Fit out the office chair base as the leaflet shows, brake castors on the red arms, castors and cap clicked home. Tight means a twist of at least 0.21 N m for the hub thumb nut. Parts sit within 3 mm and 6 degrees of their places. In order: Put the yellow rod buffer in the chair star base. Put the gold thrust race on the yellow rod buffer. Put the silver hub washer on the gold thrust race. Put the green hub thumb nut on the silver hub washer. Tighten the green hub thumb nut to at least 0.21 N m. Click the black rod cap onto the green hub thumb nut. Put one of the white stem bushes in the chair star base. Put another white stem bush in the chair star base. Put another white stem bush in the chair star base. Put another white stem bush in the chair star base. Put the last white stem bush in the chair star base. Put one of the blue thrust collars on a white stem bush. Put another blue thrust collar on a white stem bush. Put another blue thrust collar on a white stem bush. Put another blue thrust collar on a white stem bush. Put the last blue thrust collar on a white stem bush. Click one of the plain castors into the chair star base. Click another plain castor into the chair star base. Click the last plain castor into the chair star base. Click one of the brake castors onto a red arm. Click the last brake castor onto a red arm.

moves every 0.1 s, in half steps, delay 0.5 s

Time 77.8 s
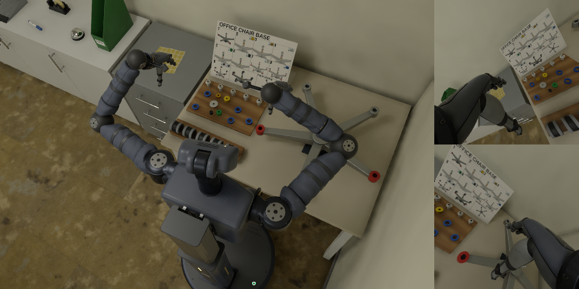C562 R526804455500600500543500590096t515488623i521606624m504606625r487607622l472604602e577782388 L414791490500600500456500410096t515512623i521394624m504394625r487393622l472396602e350793436

hold
Lm500502500
Li498500500m500519499r500511501l500502501
Li496500500m500544485r500542494l502524507
Li495500500m501556462r502564467l506554496
Lm502542456r503552448l507562468
Li498500500m502518468r502524453l504538454
Ll502512463
Lm501501494l500499483
Lt500499500i500501500m500500495r500500497
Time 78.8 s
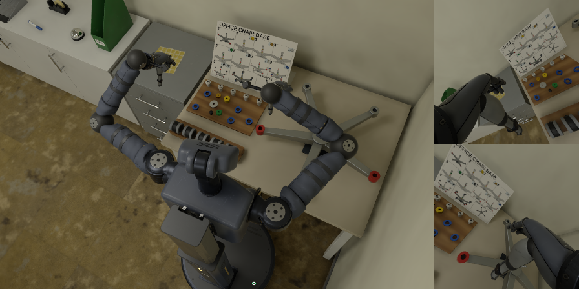C562 R526804455500600500543500590096t515488623i521606624m504606625r487607622l472604602e577782388 L414791490500600500457500410081t515512623i517394624m504438610r488436614l474422609e350793436

L507504503t500491501i500509501
L515510505500498500500t500487501i500512501l501500499
L528526511500494500500t500486499i499515495
L542546519500490500500t500488494i500514490
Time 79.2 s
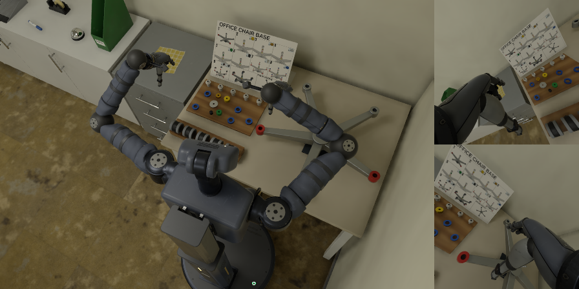C562 R526804455500600500543500590096t515488623i521606624m504606625r487607622l472604602e577782388 L414791490500600500457500410072t515512623i516395624m506456578r490460568l478461562e350793436

L555568525500486500500t500487486i501514483
L566584529500484500500t500489484i501511487
L570592530500484500500t501490488i500503493
L570594530500484500500i500503498
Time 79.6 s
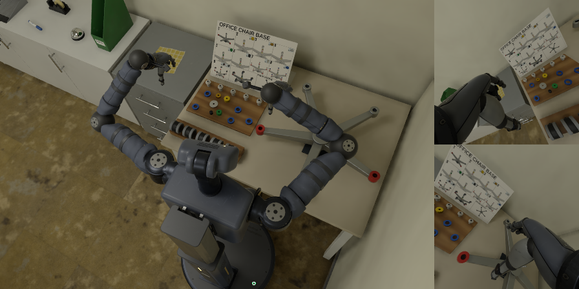C562 R526804455500600500543500590096t515488623i521606624m504606625r487607622l472604602e577782388 L417793491500600500458500409053t515500624i515408624m506456574r490460566l479461560e351794437

L568596528502484500500i500502500
L568596528502484500500t500497499i500503499
L568596528502482500500t500491498i501508498m500501498r500499498l500500498e549534534
L566596529500482500500t500497499i500503499m500501500r500499500l500500499
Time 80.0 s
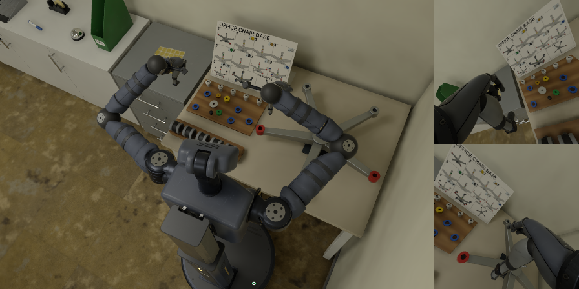C562 R526804455500600500543500590096t515488623i521606624m504606625r487607622l472604602e577782388 L430810497500600499469499405030t516485608i516424608m506456574r490460566l479461560e357798443

L566596529500484500500t500493499i501508498m500500498r500499498l500500498
L566598529500484500500t500504501i499496501m500500501r500500501l500500501
L564598529502482500500
L564598527502482500500m500500502
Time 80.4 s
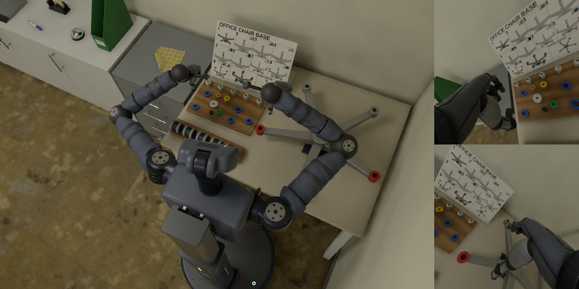C562 R526804455500600500543500590096t515488623i521606624m504606625r487607622l472604602e577782388 L444830503500600500480500402022t516479606i517427607m506456574r490460566l479461559e367806451

L557592524502484500500
L548580520502488500500
L533560514502490500500e541522505
L520540509500494500500
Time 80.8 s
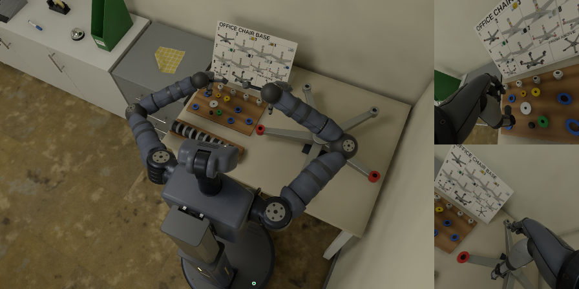C562 R526804455500600500543500590096t515488623i521606624m504606625r487607622l472604602e577782388 L458851509500600499493499400021t516478606i517428607m506457573r490460565l478461559e381816457

L509518504
L502508502
L500500500
hold
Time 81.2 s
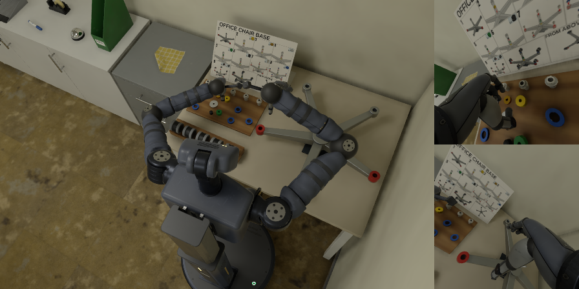C562 R526804455500600500543500590096t515488623i521606624m504606625r487607622l472604602e577782388 L469869513500600500503500400024t516480606i516426607m506456574r490460566l478461560e394824459

hold
hold
L500510500
L500522500
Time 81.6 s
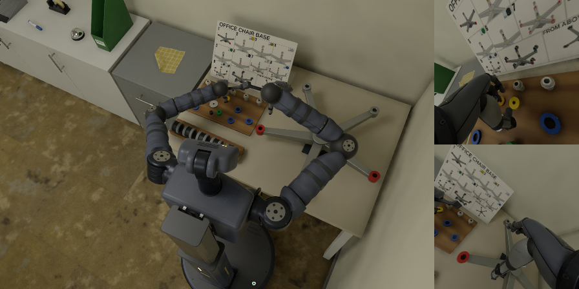C562 R526804455500600500543500590096t515488623i521606624m504606625r487607622l472604602e577782388 L470871514500600500504500400024t516480606i516426607m506456574r490460566l478461560e395824459

L500538500500498500500
L500548500
L500542500
L500528500
L500514500
hold
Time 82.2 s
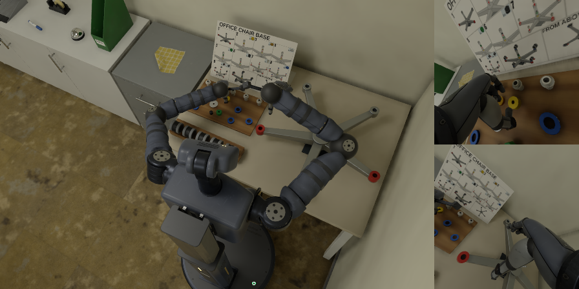C562 R526804455500600500543500590096t515488623i521606624m504606625r487607622l472604602e577782388 L470875514500600500504500400024t516480606i516426607m506456574r490460566l478461560e396826458

hold
hold
Lt501492500i501508500
Lt501488500i501511500
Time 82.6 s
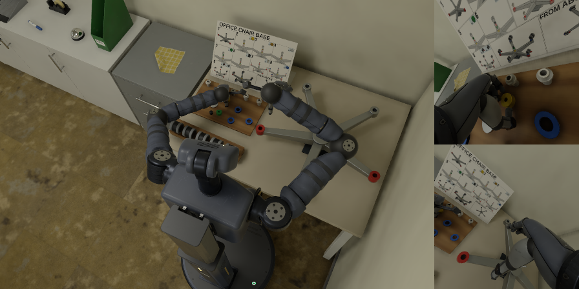C562 R526804455500600500543500590096t515488623i521606624m504606625r487607622l472604602e577782388 L470882514500600500504500400024t516480606i516426607m506456574r490460566l478461560e397829457

Li501511500
Lt500497500i500499500
Lt500502499i501503498m500500499r500500499l501500499
Lt500498497i501507496m500500497r500500497l501500497
Lt500495496i502511495
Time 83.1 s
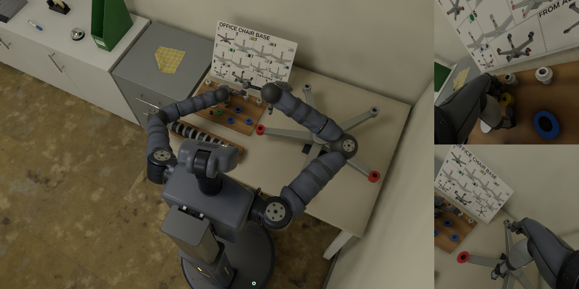C562 R526804455500600500543500590096t515488623i521606624m504606625r487607622l472604602e577782388 L470882514500600500504500400015t517474606i517432607m506456574r490460566l478461560e397829457

Lt500493497i501508497m500500497r500500497
R504494499 L500494500t500490497i502511496m500500497r500500497l501500498
R512486500e507476484 L500486500m500500497l501500498
R533476502e515470473 L502472498500504500500m500500497r500500497l500500498
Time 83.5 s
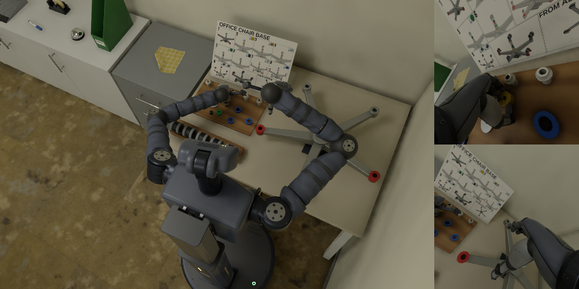C562 R526804455500600500543500590096t515488623i521606624m504606625r487607622l472604602e577782388 L470882514500600500504500400015t517475606i517433607m506456573r490460565l479461558e396829457

R558466504e522478466 L507458493500512500500m500500497r500500497l500500498
R584458505e527490461 L519442482500522500500
R605456508 L538430465500534500500m500500497r500499497l500499498
R616458510 L554424450500542500500e500468512
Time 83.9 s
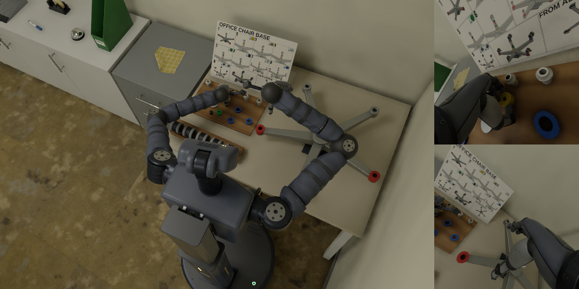C562 R527803456500600500543500590096t515488623i521606624m504606625r487607622l472604602e578780387 L470881514500600500504500400014t518474606i517433608m506456569r490460561l479461555e396829457

R619460509 L564428440500546500500m500500497l500499498e513470514
R611466508 L571434432500548500500e519476513
R599474509 L576438427500548500500m500499498r499499499l500499499e529480513
R578486506 L580442427500548500500e537480514
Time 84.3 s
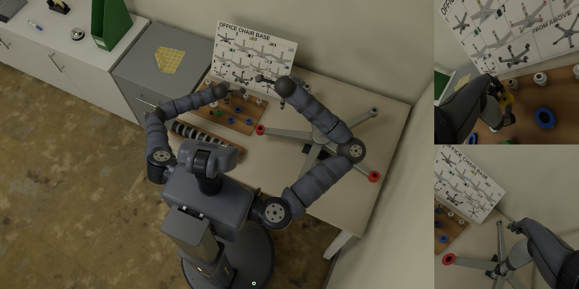C562 R543795457500600500543500590096t515488623i521606624m504606625r487607622l472604602e583777379 L474870510500600500489500401014t518474606i517433608m506456566r490460558l479460553e395824458

R554496505 L580448425498548500500
R527502503 L582454422498548500500r500498499l500499500
L582456422500548498500
R500500500 L576464427500544498500
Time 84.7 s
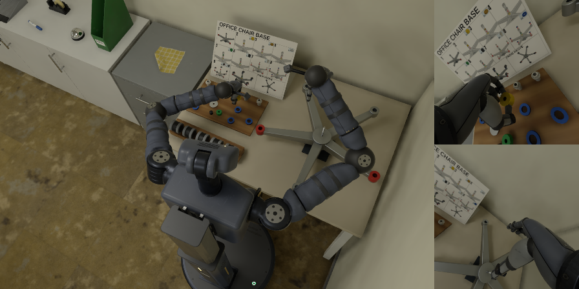C562 R567788459500600500543500590096t515488623i521606624m504606625r487607622l472604602e587777372 L489855496500600501456501410014t518474606i517433608m506456563r490459557l478459551e398819461

L568472437498538500500
L552484450498530500500
L535496467500520498500
L517504483500510498500e510498500
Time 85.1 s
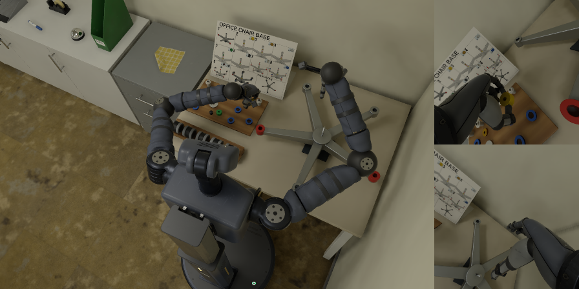C562 R574787459500600500543500590096t515488623i521606624m504606625r487607622l472604602e588777371 L506845480500600501427500431014t518474606i517433608m506455563r490457556l478458551e409816464

R498500500
hold
L500500500500500500500
hold
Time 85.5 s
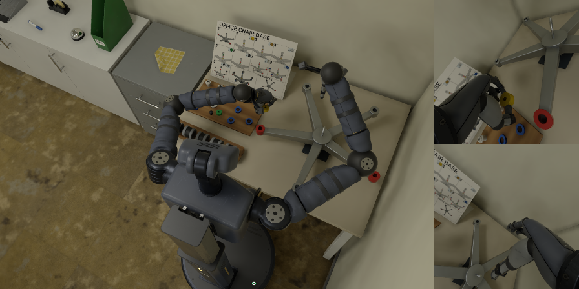C562 R575787459500600500543500590096t515488623i521606624m504606625r487607622l472604602e588777371 L518841469500600500414500449014t518474606i517433608m506455563r490457555l478458551e419815464

B504500504
B514500517
B528501535
R498504513 L498504511 B540502552
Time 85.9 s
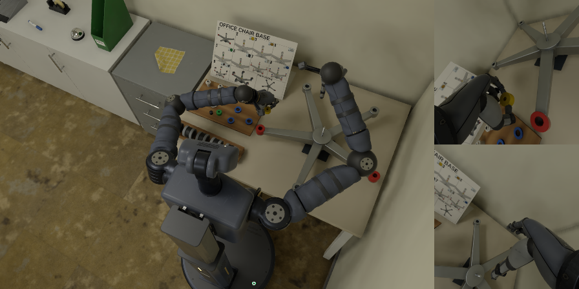C562 R574787459500600500543500590096t515488623i521606624m504606625r487607622l472604602e588778371 L518842468500600500413500451014t518474606i517433608m506455563r490457555l478458551e419814464

B549503561
B552503564
B549503560
B541502551
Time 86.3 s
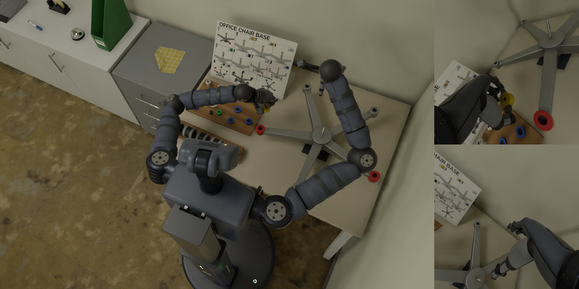C562 R571786468500600501539499592096t515488623i521606624m504606625r487607622l472604602e589778382 L515841475500600501415500447014t518474606i517433608m506455563r490457555l478458551e416814467

B530501536
R501496492 L501496494 B516501518
B504500501
R506496489 L504494491 B498500484
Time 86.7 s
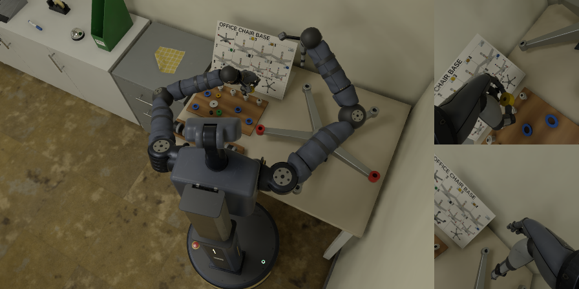C562 R553788509500600500521500598096t515488623i521606624m504606625r487607622l472604602e587777425 L497842505500600500427500432014t518474606i517433608m506455563r490457555l478458551e401814477

R504496491 B498500469
R506500497 L504500499 B499500455
L505504503 B499500444
B498500435
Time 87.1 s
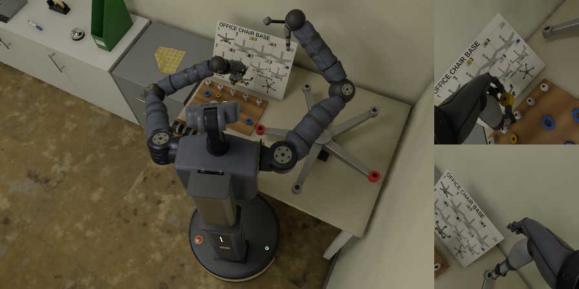C562 R545788523500600499515501599096t515488623i521606624m504606625r487607622l472604602e584777441 L489842515500600499431500427014t518474606i517433608m506455563r490457555l478458551e395814481

R501498496 B498500428
R501496494 L501496496 B498500425
B498500424
L500500500500502500500 B498500427
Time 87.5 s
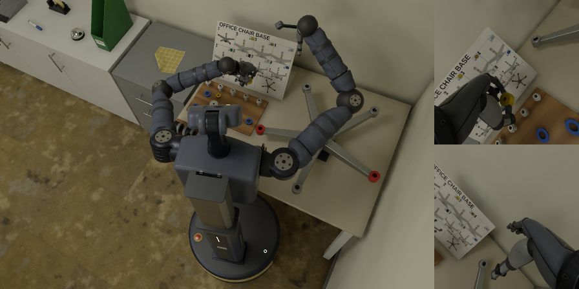C562 R562787511500600500527500596096t515488623i521606624m504606625r487607622l472604602e592778426 L506842510500600500423500436014t518474606i517433608m506455563r490457555l478458551e409814488

L498500500 B498500432
B499500440
B499500450
R498500502 B499500463
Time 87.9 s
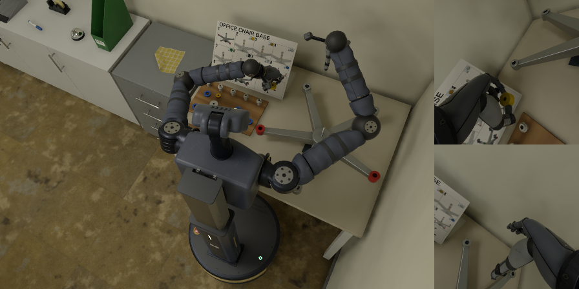C562 R589787486500600500547500588096t515488623i521606624m504606625r487607622l472604602e599778397 L534842497500600500411500454014t518474606i517433608m506455563r490457555l478458551e435814497

L496500503 B499500478
R497500505 B500500491
R495500505 L497500505500498500500
hold
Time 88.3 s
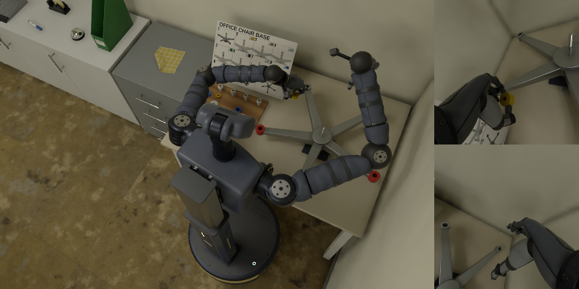C562 R607787461500600500562500578096t515488623i521606624m504606625r487607622l472604602e600778372 L555842482500600500404500472014t518474606i517433608m506455563r490457555l478458551e457814501

L500500500
hold
hold
hold
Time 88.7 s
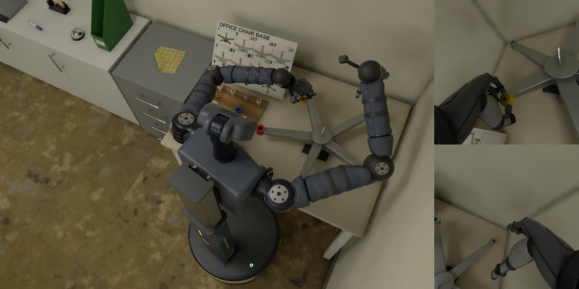C562 R610787456500600500565500576096t515488623i521606624m504606625r487607622l472604602e600778366 L558842479500600500403500476014t518474606i517433608m506455563r490457555l478458551e462814501

L500498500
L502490498500504500500
L504478491500512500500
L515466473500522500500
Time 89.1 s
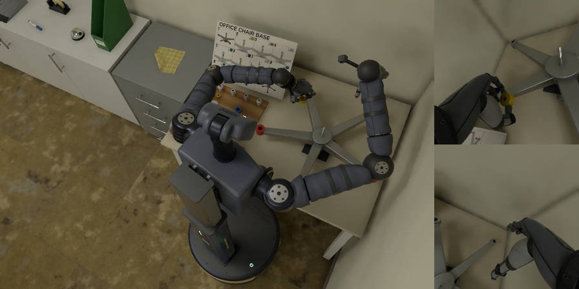C562 R610787456500600500565500576096t515488623i521606624m504606625r487607622l472604602e600778367 L558842479500600500403500475014t518474606i517433608m506455563r490457555l478458551e462814501

L528458452500532500500
L544462429500540500500
L557472411500548500500
L562486402500550500500
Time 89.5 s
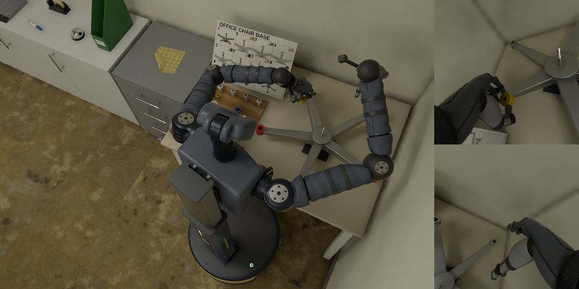C562 R610787456500600500565500576096t515488623i521606624m504606625r487607622l472604602e600778367 L559839478500600500402500479014t518474606i517433608m506455563r490457555l478458551e462813501

L560494402500550498500
L553502413500544498500
L544506429498536500500
L530510452498526500500
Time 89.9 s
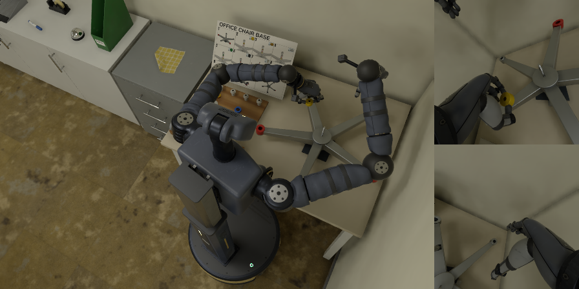C562 R610787456500600500565500576096t515488623i521606624m504606625r487607622l472604602e600778367 L567832464499600500400499507014t518474606i517433608m506455563r490457555l478458551e474809497

L515510473500516498500
L506508489500508498500
hold
hold
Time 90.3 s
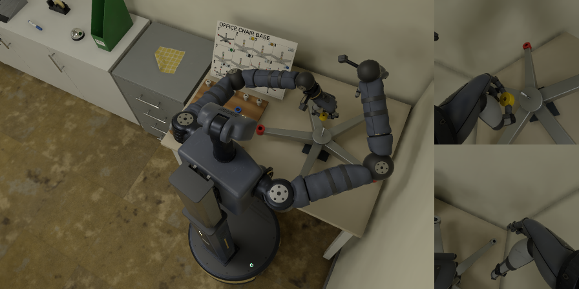C562 R610787456500600500565500576096t515488623i521606624m504606625r487607622l472604602e600778367 L579832446499600500408499539014t518474606i517433608m506455563r490457555l478458551e488809487

hold
L494504499
L487510498e490498510
L483516497e488504510
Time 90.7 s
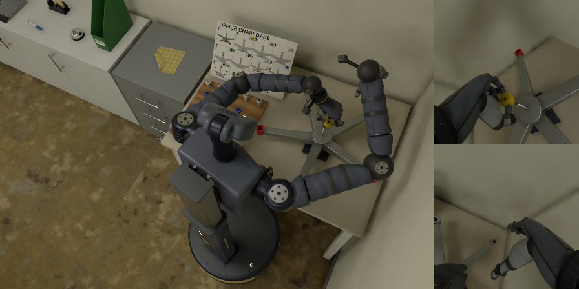C562 R610787456500600500565500576096t515488623i521606624m504606625r487607622l472604602e600778367 L581834442500600500411500546014t518474606i517433608m506455563r490457555l478458551e491810484

L485520497
L489520498
L496516501
L500512500
L500510500
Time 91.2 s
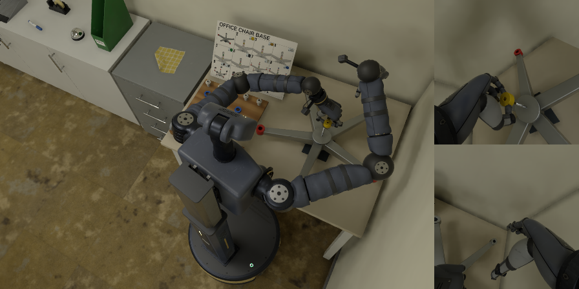C562 R610787456500600500565500576096t515488623i521606624m504606625r487607622l472604602e600778367 L579835442500600500411500546014t518474606i517433608m506455563r490457555l478458551e489810486

hold
hold
hold
L500512500t500492497i502512494
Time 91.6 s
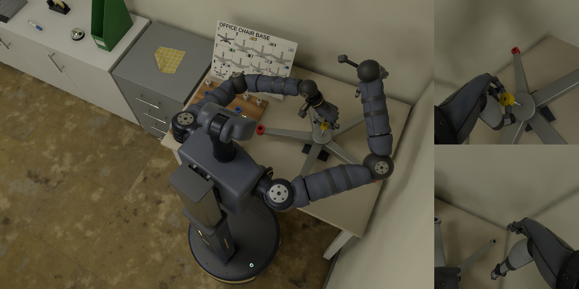C562 R610787456500600500565500576096t515488623i521606624m504606625r487607622l472604602e600778367 L578839441500600500411500546014t518474606i517433608m506455563r490457555l478458551e488813486

L498526500
L498544500
L498556500
L498560500
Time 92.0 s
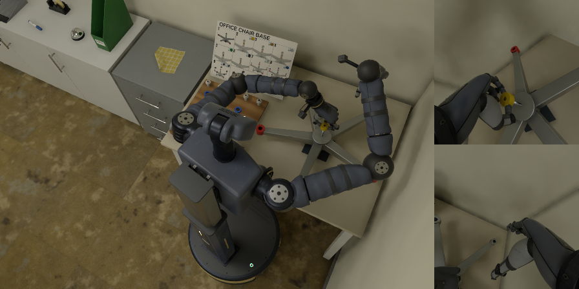C562 R610787456500600500565500576096t515488623i521606624m504606625r487607622l472604602e600778367 L578840441500600500411500546014t518474606i517433608m506455563r490457555l478458551e488813486

L498554500
L498540502
L498524502
L498512500
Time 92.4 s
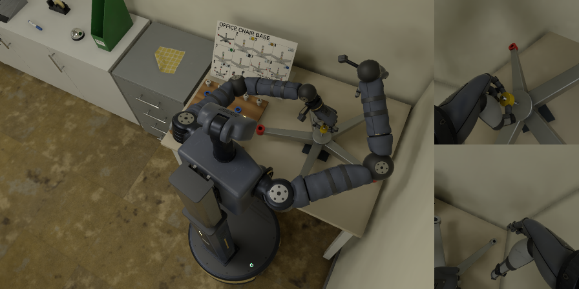C562 R610787456500600500565500576096t515488623i521606624m504606625r487607622l472604602e600778367 L578848441500600500411500546014t518474606i517433608m506455563r490457555l478458551e487818486

hold
hold
Lt500494498i502509496
Lt500498500i501503499
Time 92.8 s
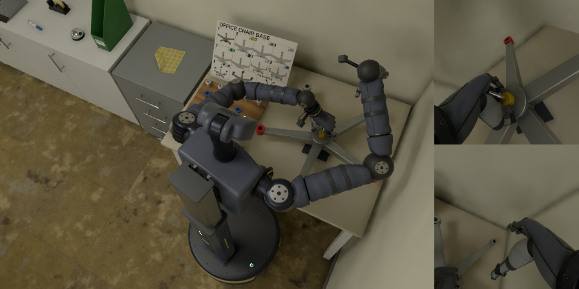C562 R610787456500600500565500576096t515488623i521606624m504606625r487607622l472604602e600778367 L578857441500600500411500546014t518474606i517433608m506455563r490457555l478458551e485823485

Lt500501500i500499500
Lt500502500i500498500
Lt499504500i499497500
Lt499505500i499496500
Lt499505500i499494500m500501505r500502504l501502503
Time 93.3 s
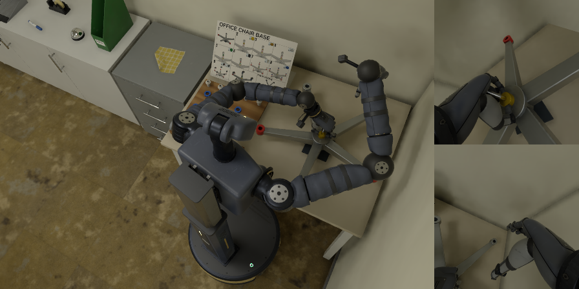C562 R610787456500600500565500576096t515488623i521606624m504606625r487607622l472604602e600778367 L578857441500600500411500546014t518474606i517433608m506455563r490457555l478458551e485823485

Lm500501506l500501503
Lm500499507r500502507l500501504
Lm500500506r500500504l500501502
Lm500500505r500500502l501502504
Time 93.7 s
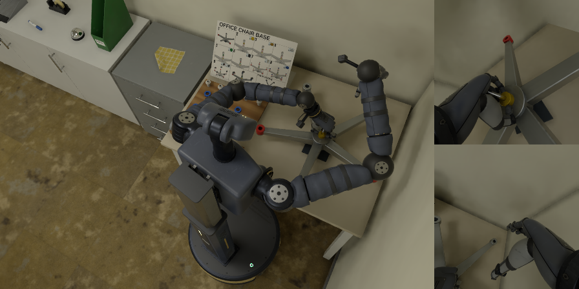C562 R610787456500600500565500576096t515488623i521606624m504606625r487607622l472604602e600778367 L578858441500600500411500546019t517477607i517430608m506455563r490457555l478458551e485823485

Lm500501504r500500502l501501504
L500496500i500501500r500500502
L500488500r500500502
L500474500r500500502l500500501
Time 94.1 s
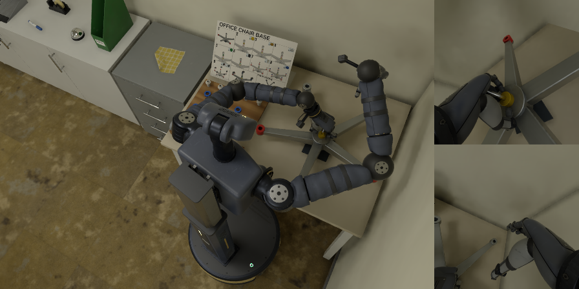C562 R610787456500600500565500576096t515488623i521606624m504606625r487607622l472604602e600778367 L578857441500600500411500546025t517481607i516425608m506456569r490459561l478459555e485823485

L500452500
L500434500r500501501
L500426500r500501501
L496426501e511454506
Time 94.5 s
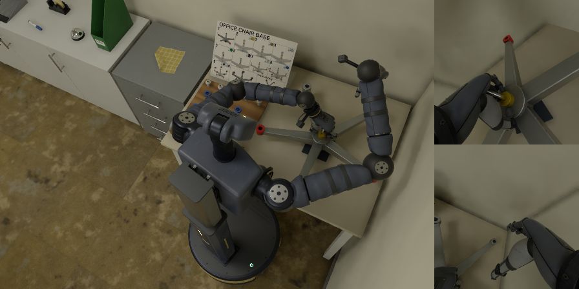C562 R610787456500600500565500576096t515488623i521606624m504606625r487607622l472604602e600778367 L578857441500600500411500546025t517481606i516425608m506457574r490459564l479461559e485822485

L483430509500502500500
L465438522500504500500
L435464544500508502500
L409492561500512500500
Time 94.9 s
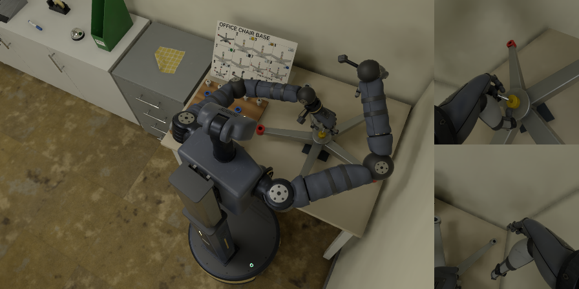C562 R610787456500600500565500576096t515488623i521606624m504606625r487607622l472604602e600778367 L578846442500600500411500546025t517481606i516426608m506457574r490459566l478461559e487816486

L397510571500512500500
L395518572500512502500
L396524567498514502500
L398526567498514502500e388516530
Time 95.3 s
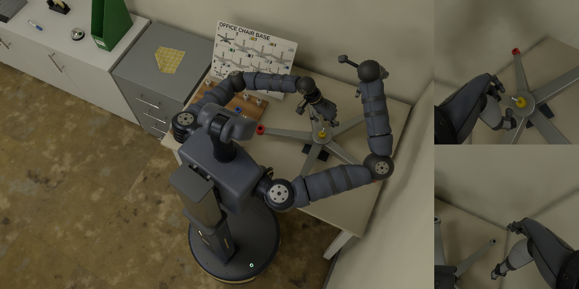C562 R610787456500600500565500576096t515488623i521606624m504606625r487607622l472604602e600778367 L573832445500600500412500548025t517481606i516426608m506457574r490460566l478461559e482810491

L399528569500514502500
L397530569500512502500
L398532567500512500500
L398532567500514500500
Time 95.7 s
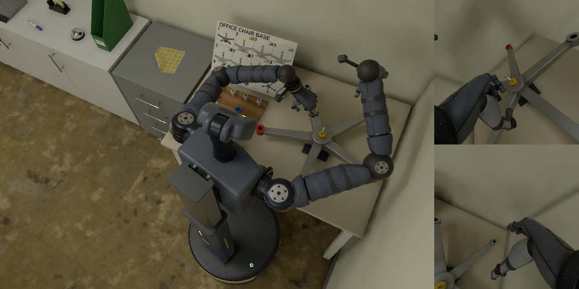C562 R610787456500600500565500576096t515488623i521606624m504606625r487607622l472604602e600778367 L552834459500600500417500555025t517481606i516426608m506457574r490460566l478461559e461816501

L400534567500514502500
L400534567498512502500
L400536567498512502500
L402536566500512500500
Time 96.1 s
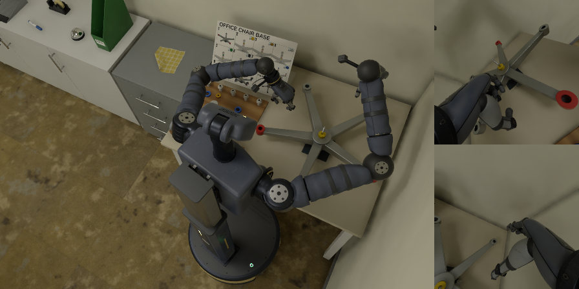C562 R610787456500600500565500576096t515488623i521606624m504606625r487607622l472604602e600778367 L530840474500600500422500563025t517481606i516426608m506457574r490460566l478461559e437818504

L402538566500512500500
L402538566500514502500e433480479
L402540566500514502500e442478480
L404542564500512502500
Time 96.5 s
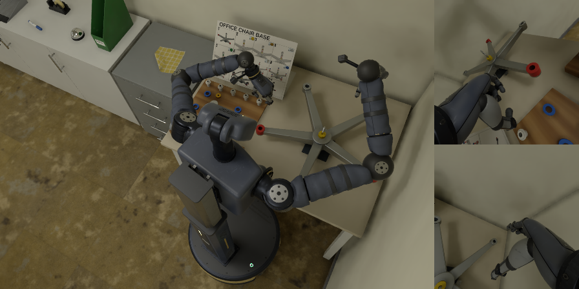C562 R610787456500600500565500576096t515488623i521606624m504606625r487607622l472604602e600778367 L509847488500600500429500570025t517481606i516426608m506457574r490460566l478461559e416819501

L404546564500512500500
L407548561502512500500
L418548553502512502500
L435546544500510502500
